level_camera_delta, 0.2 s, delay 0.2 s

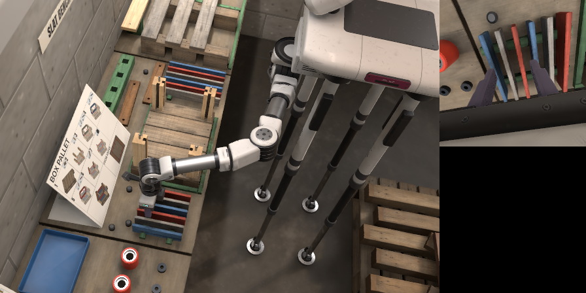R -63 1460 773, 1 100 0, 17 0 99, 53. Base. Camera 1583, 10 81 58, 99 -12 0

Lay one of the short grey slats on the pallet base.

R504526483499500500500 B500500500
